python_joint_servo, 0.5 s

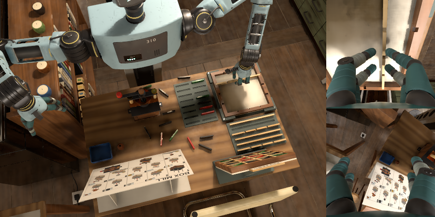R joints 97 102 -65 129 -70 115 91, 285 -393 354, 0 0 -100, -50 87 0, 112, tips 19 -66 131, 19 66 131, -19 66 131, -19 -66 131. L joints 48 120 -103 132 64 -40 22, 168 457 40, 1 4 -100, -100 1 -1, 16, tips 19 16 131, 19 -16 131, -19 -16 131, -19 16 131. Torso joints 750. Base. Camera 686 -37 1232, -35 6 -93, 23 97 -2
right.servo_j([1.688, 1.780, -1.138, 2.246, -1.227, 2.005, 1.588])
right.gripper.move(0.112)
right.move_thumb(0.019, -0.066, 0.131)
right.move_index(0.019, 0.066, 0.131)
right.move_middle(-0.019, 0.066, 0.131)
right.move_ring(-0.019, -0.066, 0.131)
left.servo_j([0.842, 2.097, -1.802, 2.309, 1.117, -0.702, 0.384])
left.gripper.move(0.016)
left.move_thumb(0.019, 0.016, 0.131)
left.move_index(0.019, -0.016, 0.131)
left.move_middle(-0.019, -0.016, 0.131)
left.move_ring(-0.019, 0.016, 0.131)
torso.move(0.750)
base.move(0.000, 0.000, 0.000)

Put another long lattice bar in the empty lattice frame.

right.servo_j([1.688, 1.780, -1.138, 2.245, -1.227, 2.005, 1.587])
left.servo_j([0.918, 1.758, -1.482, 2.048, 1.388, -1.028, 0.345])
left.gripper.move(0.001)
left.move_thumb(0.019, 0.013, 0.131)
left.move_index(0.019, -0.012, 0.131)
left.move_middle(-0.019, -0.012, 0.131)
left.move_ring(-0.019, 0.013, 0.131)
